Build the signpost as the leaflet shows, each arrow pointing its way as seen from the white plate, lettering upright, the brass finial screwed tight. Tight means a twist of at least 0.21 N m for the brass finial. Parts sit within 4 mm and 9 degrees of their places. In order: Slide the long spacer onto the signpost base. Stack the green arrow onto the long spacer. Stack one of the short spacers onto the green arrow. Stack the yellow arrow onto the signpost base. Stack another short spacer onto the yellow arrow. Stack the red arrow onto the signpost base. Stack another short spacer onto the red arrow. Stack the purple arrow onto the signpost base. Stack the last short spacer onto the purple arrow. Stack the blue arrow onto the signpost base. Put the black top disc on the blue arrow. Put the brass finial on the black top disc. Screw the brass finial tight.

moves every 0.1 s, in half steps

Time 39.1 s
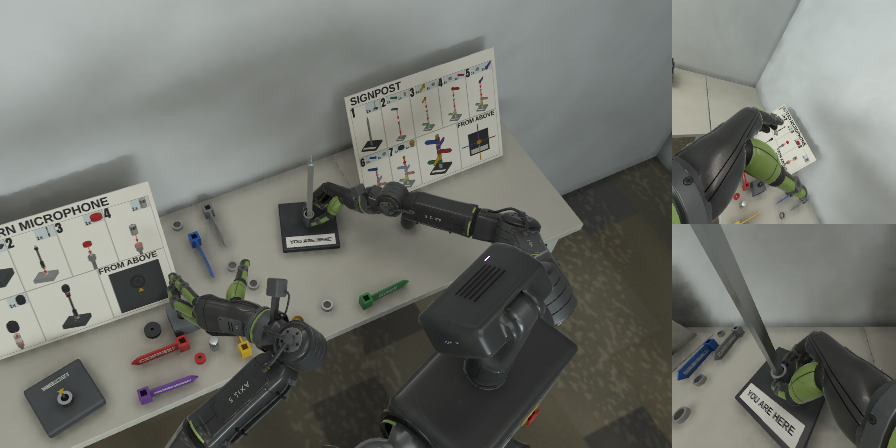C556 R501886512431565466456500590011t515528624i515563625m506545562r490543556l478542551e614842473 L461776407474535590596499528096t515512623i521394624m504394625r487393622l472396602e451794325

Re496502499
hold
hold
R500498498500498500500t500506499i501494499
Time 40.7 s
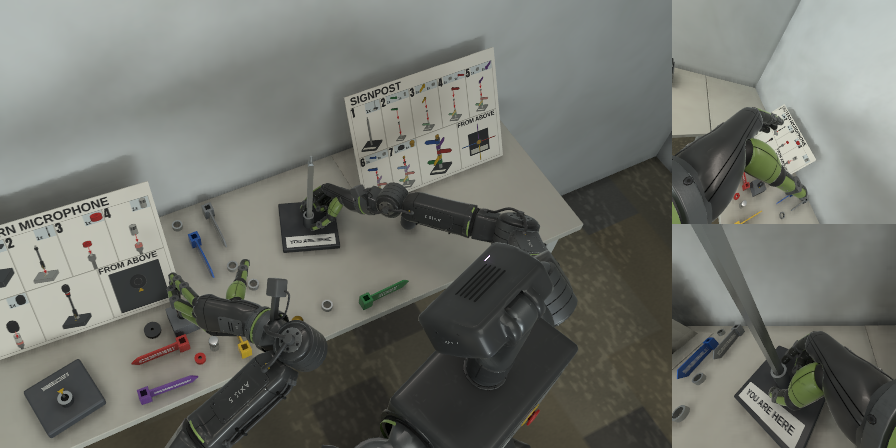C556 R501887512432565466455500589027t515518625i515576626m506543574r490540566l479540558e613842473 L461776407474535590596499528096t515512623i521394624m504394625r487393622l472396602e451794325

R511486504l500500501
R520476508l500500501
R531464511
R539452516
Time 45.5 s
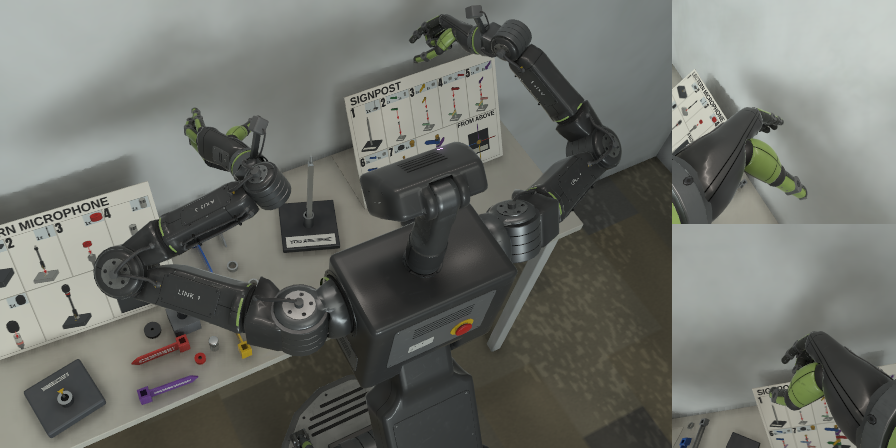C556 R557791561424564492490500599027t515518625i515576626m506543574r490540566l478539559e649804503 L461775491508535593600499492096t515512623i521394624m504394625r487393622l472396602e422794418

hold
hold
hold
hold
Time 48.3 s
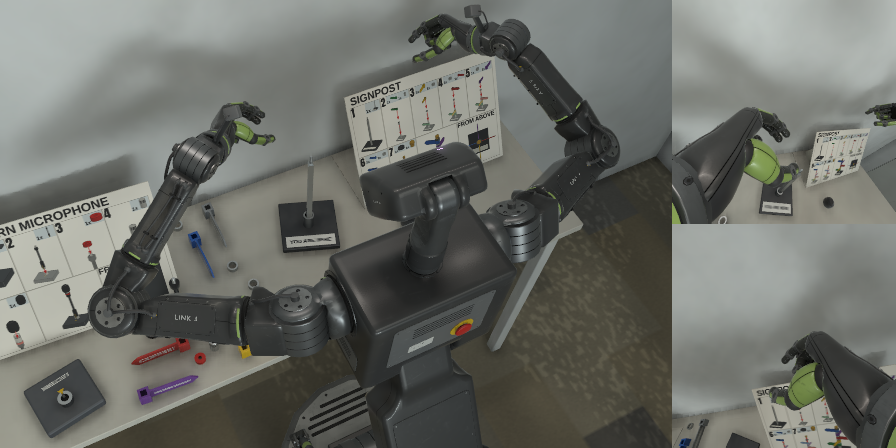C556 R557792562424564492490500599027t515518625i515576626m506543574r490540566l478539559e648805503 L479791497574560531539498408042t515482624i524425625m506425625r490460566l479461559e420804405

L546538485497560513500r500500501
L547540481499560513500m500499500
L551542480501562514500
L552546478501564514500l500499500
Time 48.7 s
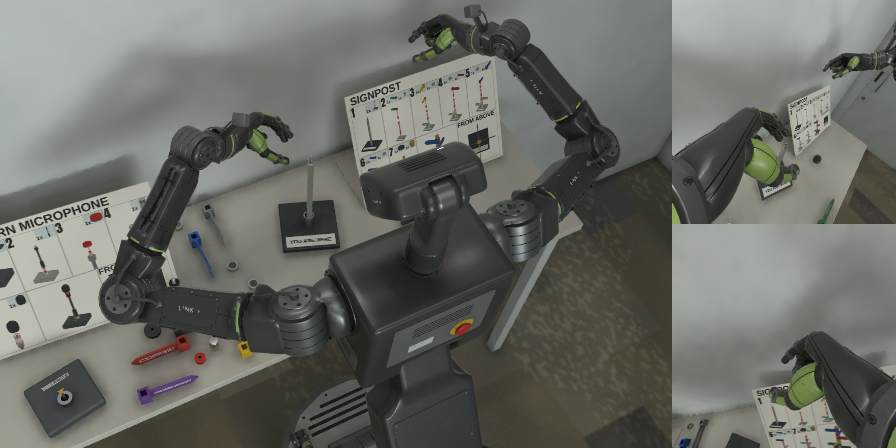C556 R557792562424564492490500599027t515518625i515576626m506543574r490540566l478539559e649804503 L489800493574567495494499400046t515484624i524423625m507423625r490460566l479462560e423810414

L554548475503564514500
L553548473505562513500
L555552471507564513500
L556554469509566512500
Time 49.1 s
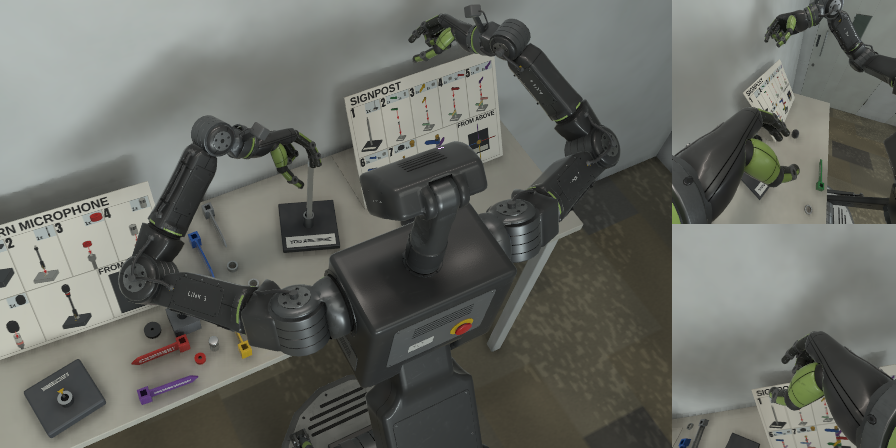C556 R557792562424564492490500599027t515518625i515576626m506543574r490540566l478539559e649804503 L501812486557574464447499415046t515484624i524423625m507423625r490460567l479461560e429816427

L556554469509564510500
L554556467510564508500
L554560467510564508500
L552562468512564508500
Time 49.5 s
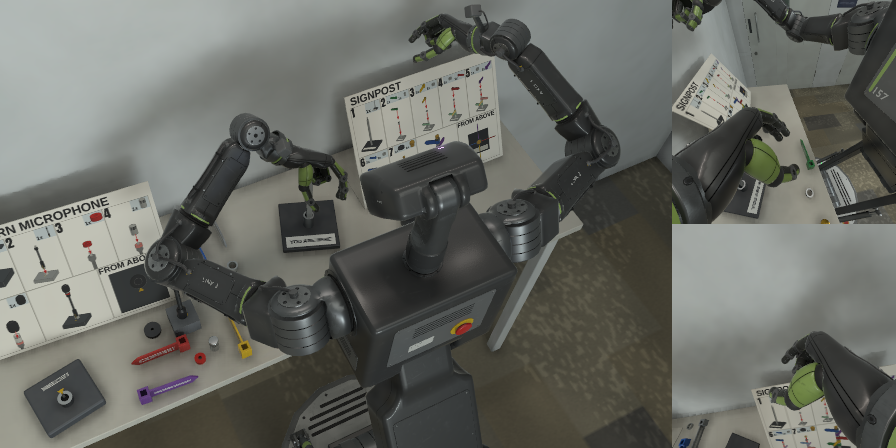C556 R557792562424564492490500599027t515518625i515576626m506543574r490540566l478539559e649804503 L512825479529580448413499451046t515484624i524423625m507423625r490460567l479461560e438822440

L550562468512564506500e548520547
L552564466511564502500
L550566468513562501500
L547568471512562499500
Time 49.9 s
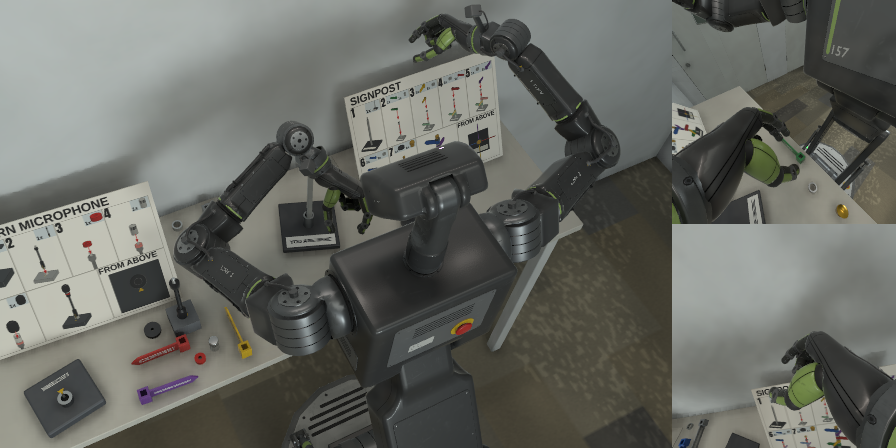C556 R557792562424564492490500599027t515518625i515576626m506543574r490540566l478539559e648805503 L523840472501585448400500498046t515484624i524423625m507423625r490460567l479461560e450827450

L545570471512564497500e552506537
L543572472512564497500e542480542
L538572477512562497500e543470544
L534574480509562496500e554488537
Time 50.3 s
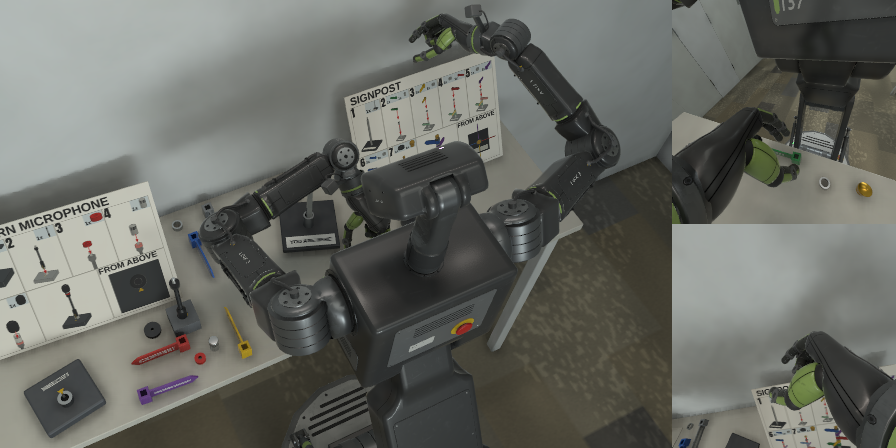C556 R557792562424564492490500599027t515518625i515576626m506543574r490540566l478539559e648804503 L531857467479589460411500546046t515484624i524423625m507423625r490460567l479461560e461825458

L530572481507560494500e564510528
L527568484506558492500e562502527
L520558489507550494500e553494525
L513544493505540497500e545500516
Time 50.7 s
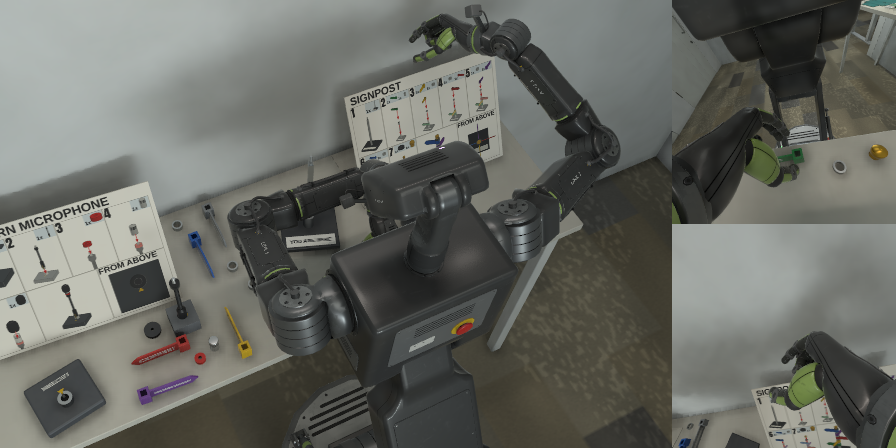C556 R557792562424564492490500599027t515518625i515576626m506543574r490540566l478539559e648805503 L537872464469592476439500579046t515484624i524423625m507423625r490460567l479461560e474826464

L507530494503528497500
L503516497502518498500
L502506498
hold
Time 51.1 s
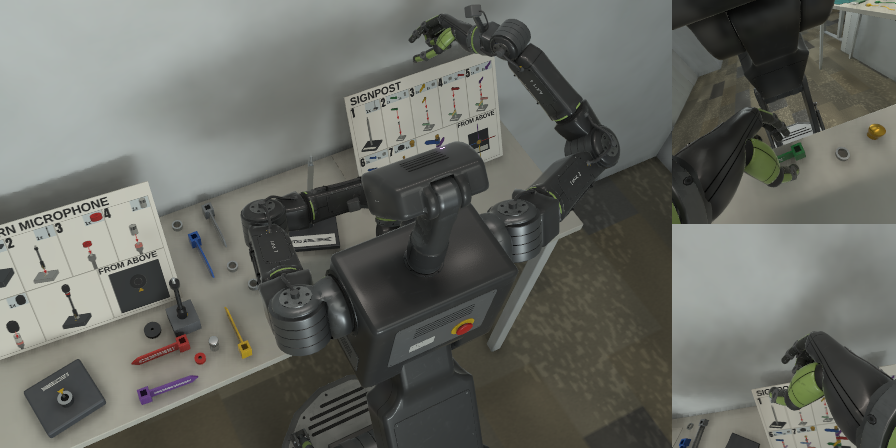C556 R557792562424564492490500599027t515518625i515576626m506543574r490540566l478539559e648805503 L538877464467593482452500588046t515484624i524423625m507423625r490460567l479461560e479827465

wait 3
L499498496
L499498494
hold
hold
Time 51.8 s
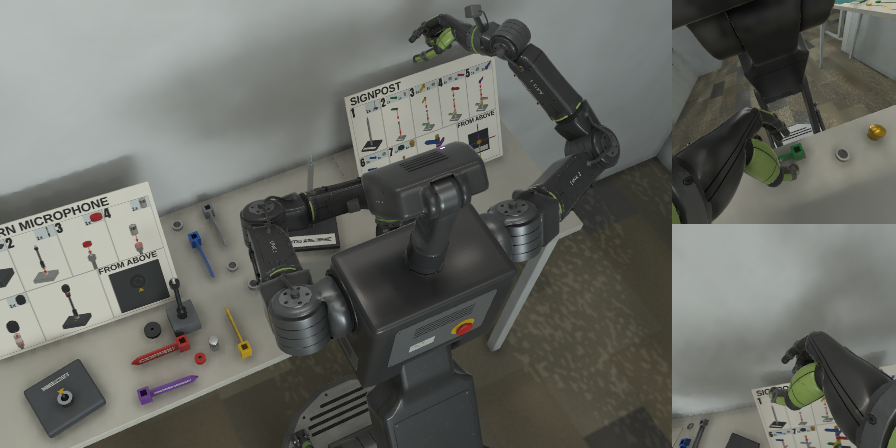C556 R557792562424564492490500599027t515518625i515576626m506543574r490540566l478539559e648805503 L538877464467593482451500587046t515484624i524423625m507423625r490460567l479461560e478827465

L495508489t500496500i500503500m500504500
L494522481t500494500i500502500m500502500r500500499l500500499
L492532475t501480496i499509499m499509498r500500497l500500498
L492536475t500494499i500503500m500503499r500500499l501500500
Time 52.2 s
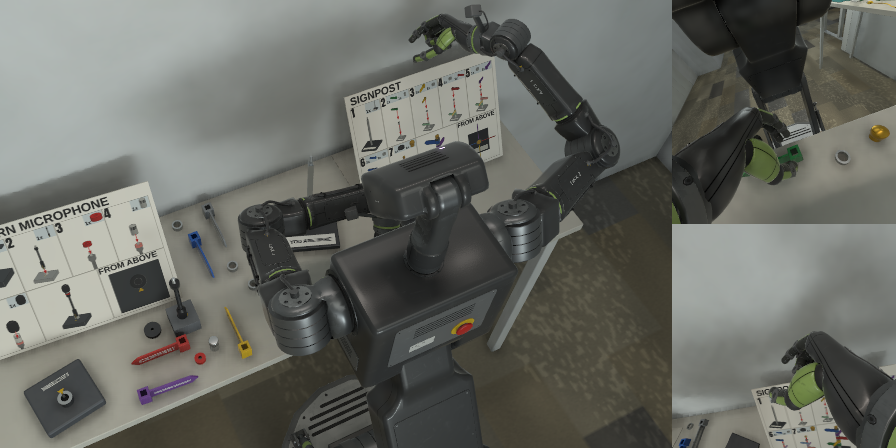C556 R557792562424564492490500599027t515518625i515576626m506543574r490540566l478539559e648805503 L537881461467593482451500587034t515476624i523427625m506427625r490460565l478461559e477829463

L494538483t501483495i499510498m500510497r500499498l501500499e500528484
L496534491t499509502i501498501m500498501r500500502l500500501e506534480
L497526495e507526486
L497520497
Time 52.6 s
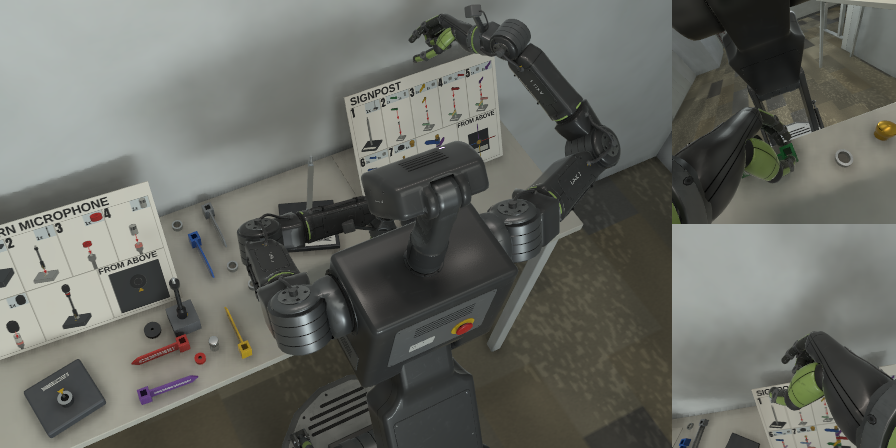C556 R557792562424564492490500599027t515518625i515576626m506543574r490540566l478539559e648804503 L536889458467593481451500587030t515474624i524429625m506430625r490460566l479461559e477836460

Lt500505501
hold
L500498498
hold
Lt500493500i500506500m500504501
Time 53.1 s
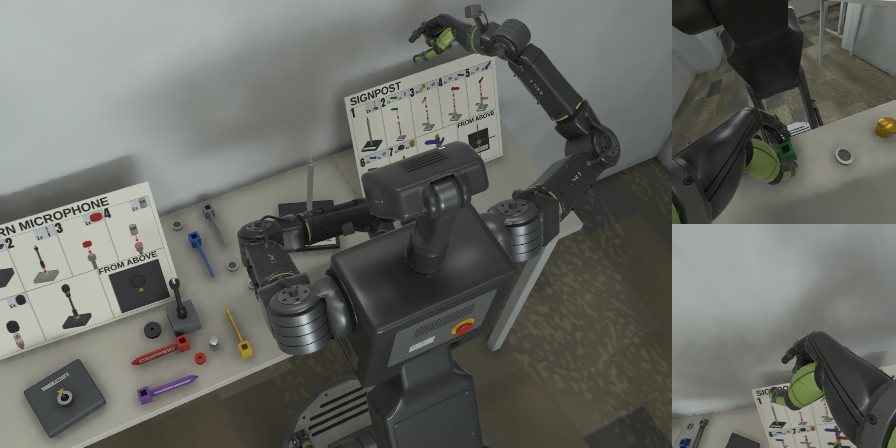C556 R557792562424564492490500599027t515518625i515576626m506543574r490540566l478539559e648805503 L536890458467593482451500587036t515479625i524428626m506428625r490460566l478461560e477836459

hold
Lt500493500i500507500m500505500
Lt500494500i500507500m500506500
Lt500495500i500507500m500506500
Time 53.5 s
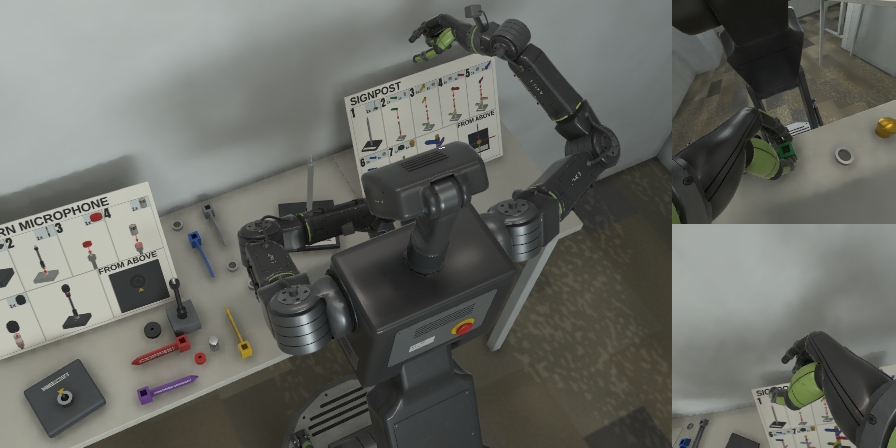C556 R557792562424564492490500599027t515518625i515576626m506543574r490540566l478539559e648805503 L536890458467593482451500587022t515472625i524436626m506435626r490460566l478461560e477836459

Lt500500499i499502499m500506499
Lt501491497i499505498m500503498r500500499
Lt502478493i498510496m500507496r500500497l501500498
Lt504468488i498515495m500511494
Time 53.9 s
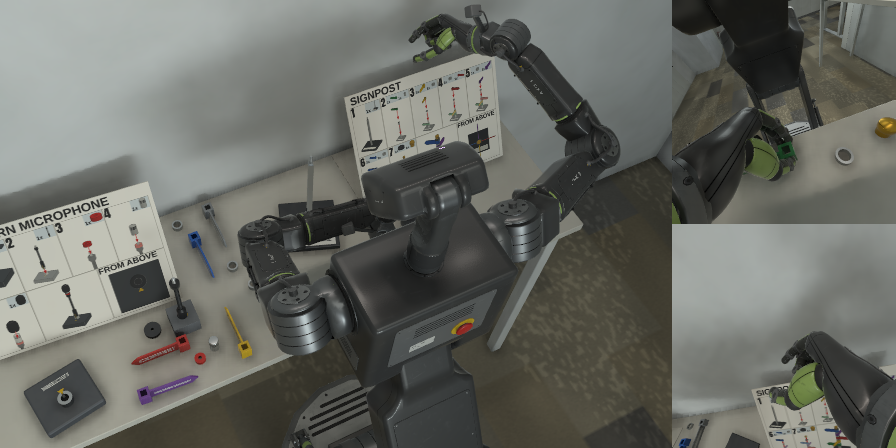C556 R557792562424564492490500599027t515518625i515576626m506543574r490540566l478539559e648805503 L536890458467593482451500587019t514471624i524437625m506436625r490460565l479461559e477836459

Lt504467487i497516494m499514494r500500497l501500497
Lt504469487r500500497
Lr500500497l500500498
Li498517494r500500497l500500498
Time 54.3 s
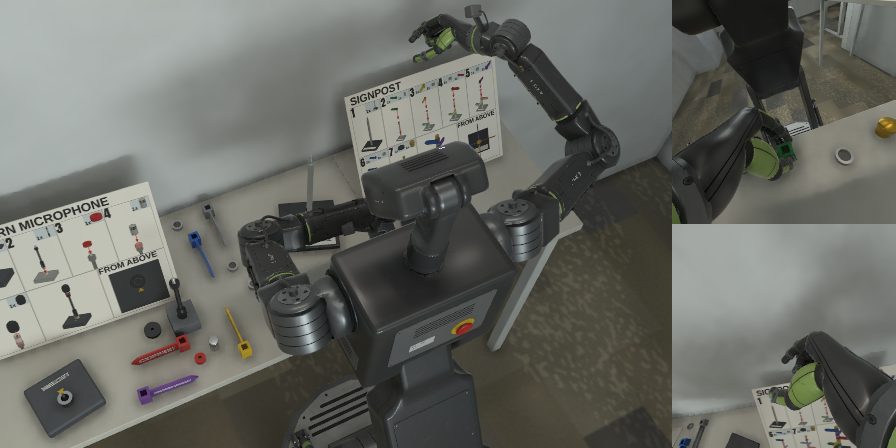C556 R557792562424564492490500599027t515518625i515576626m506543574r490540566l478539559e648805503 L536890458467593482451500587018t514469624i523437625m506436625r491460561l479460556e477836459

Lr500500497l500500498
hold
L497496497r500499497l500499498
L497480497500498500500
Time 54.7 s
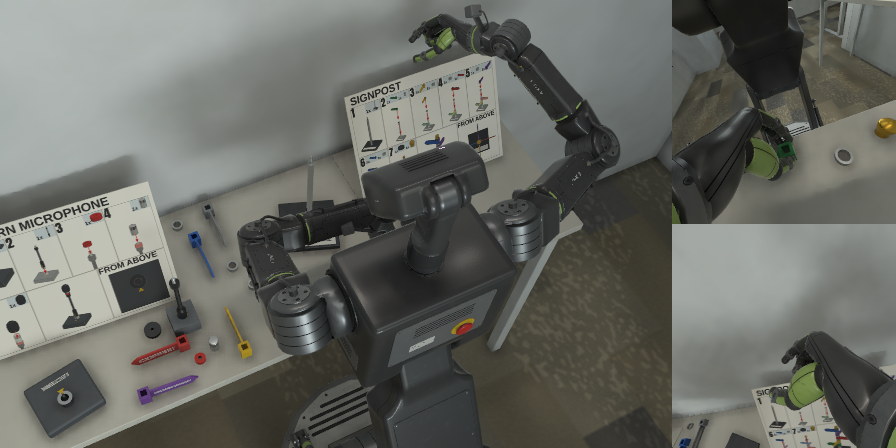C556 R557792562424564492490500599027t515518625i515576626m506543574r490540566l478539559e648805503 L536890458467593481451500587018t514469624i525437626m506436625r491460558l479460553e477836459

L496458499500492500500
L490434502500476500500r499499499l500499498
L483418506498458500500
L476416510498444502500
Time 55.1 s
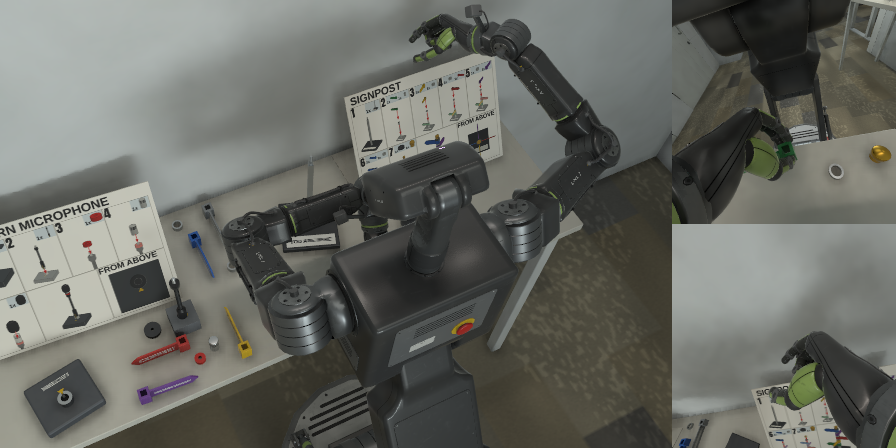C556 R557792562424564492490500599027t515518625i515576626m506543574r490540566l478539559e648805503 L534875459472592474432500574018t514469624i525437626m506436625r490459557l478459551e469833459

L470418513498436502500r500498499
L467424518496432501500e423470470
L464430521496432501500
L463434525496432501500
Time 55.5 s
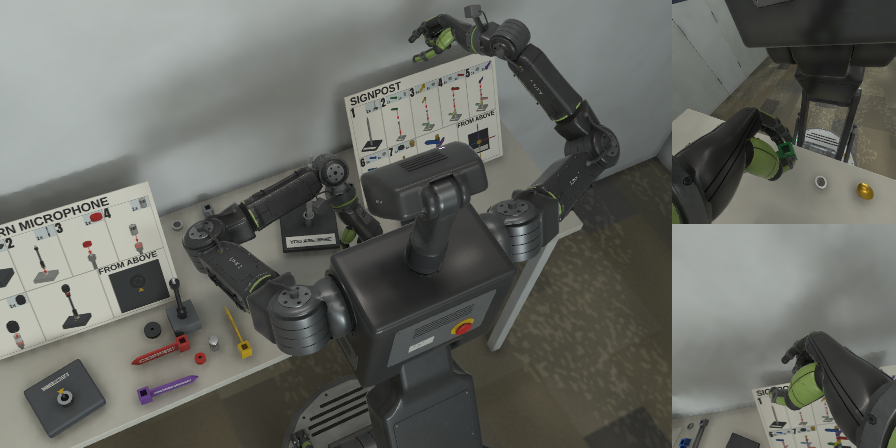C556 R557792562424564492490500599027t515518625i515576626m506543574r490540566l478539559e648805503 L527858464488591461405500530018t514469624i525437626m506436625r490457556l478459551e452826452

L461436527496432501500
L458440530496432501500
L456442533496430501500
L455442537498432498500
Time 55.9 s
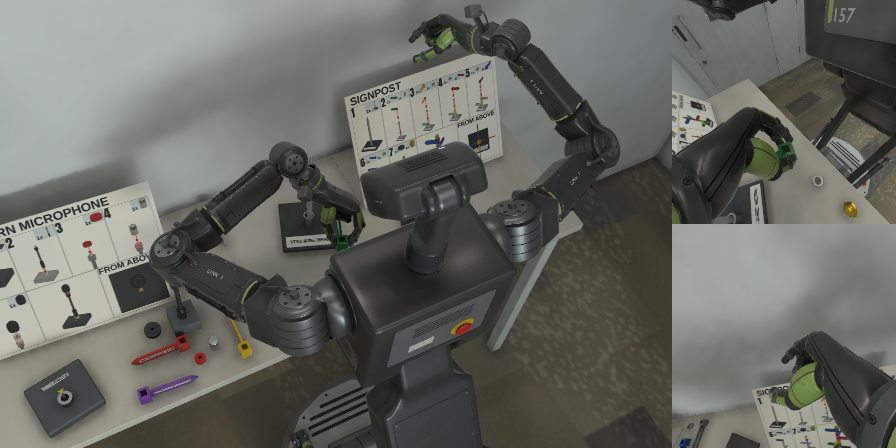C556 R557792562424564492490500599027t515518625i515576626m506543574r490540566l478539559e648805503 L518845471509590458403499477018t514469624i525437626m506436625r490457556l478459551e438820441

L454444541498432498500
L455446543498432498500e458462452
L453448546500434500500
L453448548500434502500
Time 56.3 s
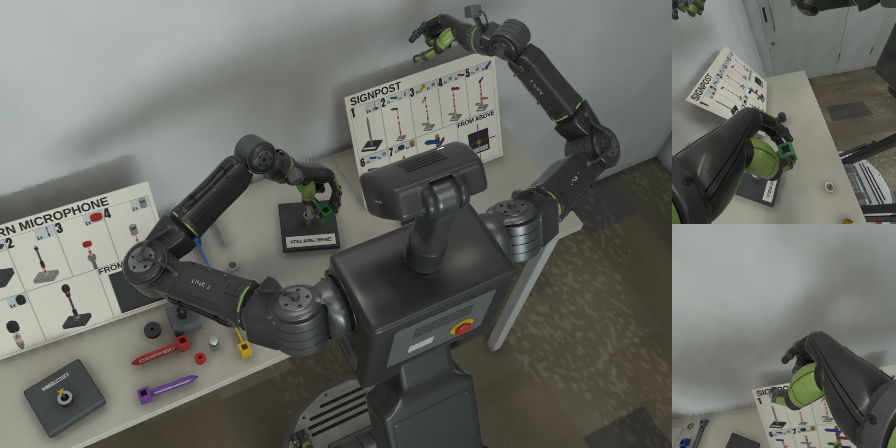C556 R557792562424564492490500599027t515518625i515576626m506543574r490540566l478539559e649805503 L509834483529590467427499432018t514469624i525437626m506436625r490457556l478459551e429813430

L454450550500434500500
L455452553502434502500
L455454555503436503500
L457458555501438504500
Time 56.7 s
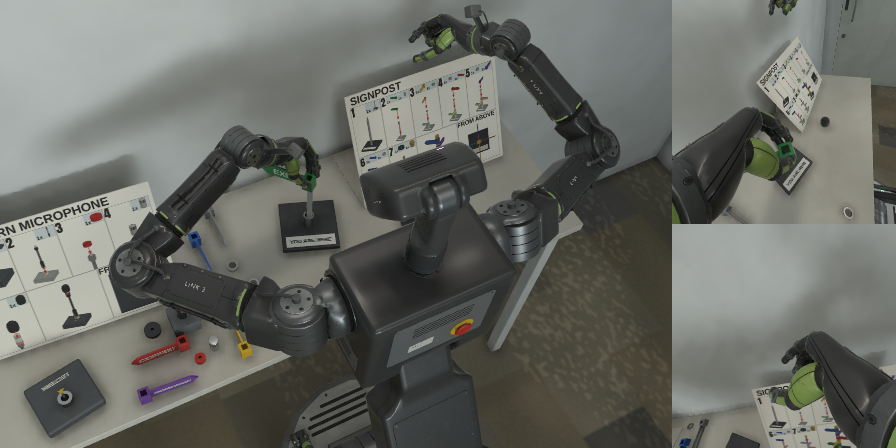C556 R557792562424564492490500599027t515518625i515576626m506543574r490540566l478539559e649805503 L499824496540591486469499405018t514469624i525437626m506436625r490457556l478459551e425805425

L460464556501438506500
L467470551501446506500
L473476541501456506500
L480484529501468504500
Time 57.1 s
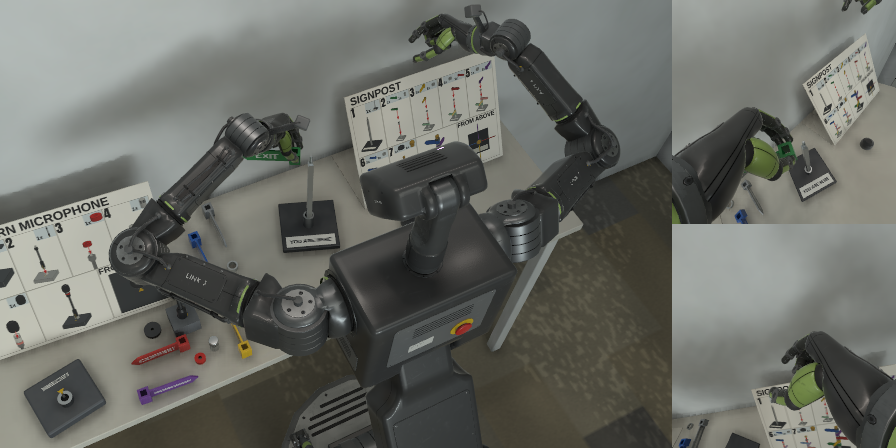C556 R557792562424564492490500599027t515518625i515576626m506543574r490540566l478539559e649805503 L492818508538592501506499400018t514469624i525437626m506436625r490457556l478459551e426799428

L486488518501480504500
L491494506500490502500
L498498498
hold
hold
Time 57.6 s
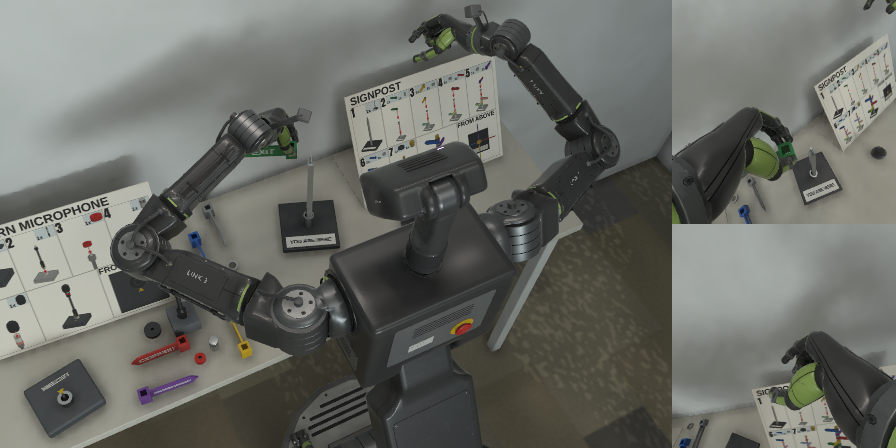C556 R557792562424564492490500599027t515518625i515576626m506543574r490540566l478539559e649805503 L491817510537593504513499401018t514469624i525437626m506436625r490457556l478459551e426797430

hold
L514500499500498502500
L527502502
L538504504500496500500
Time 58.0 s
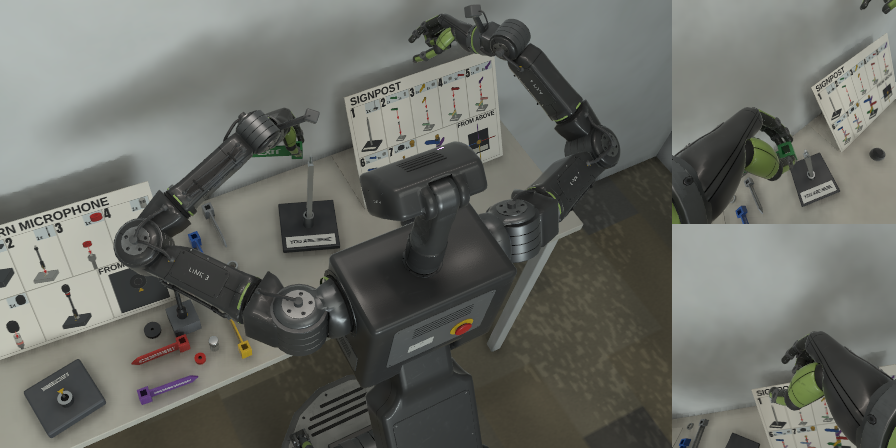C556 R557792562424564492490500599027t515518625i515576626m506543574r490540566l478539559e649805503 L495818510537593504514499401018t514469624i525437626m506436625r490457556l478459551e428797432

L542506505498494500500e518490533
L533510503
L521514501500498500500t505470488
L510520498
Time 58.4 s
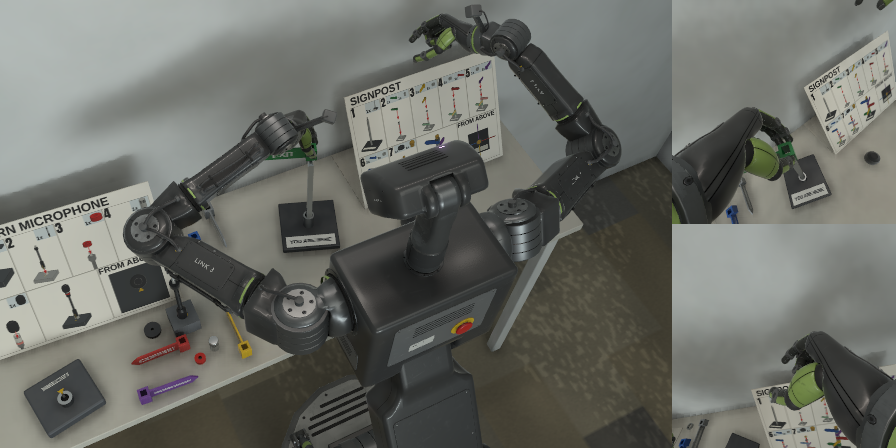C556 R557792562424564492490500599027t515518625i515576626m506543574r490540566l478539559e649804503 L502821512536593504517498401018t514469624i525437626m506436625r490457556l478459551e431797438

L501522496
L497526497
L498526498
L500522498
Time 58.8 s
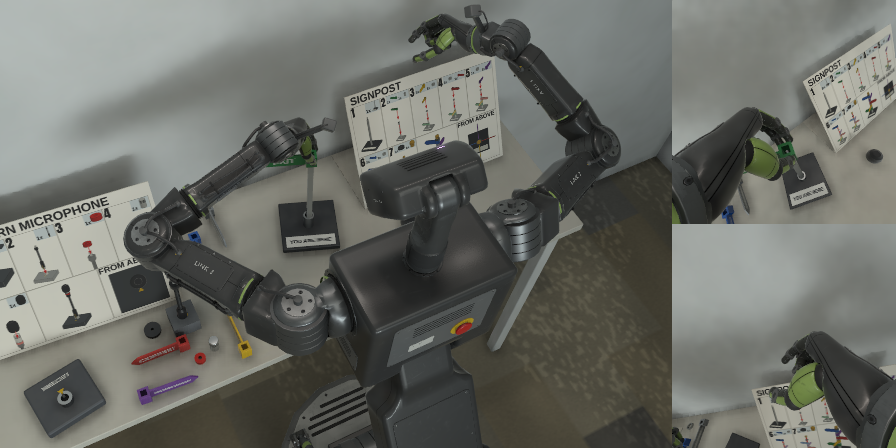C556 R557792562424564492490500599027t515518625i515576626m506543574r490540566l478539559e649804503 L502827512536593504517498401018t515470624i525437626m506436625r490457556l478459551e431800437

L499516496
L499508496
hold
hold
hold
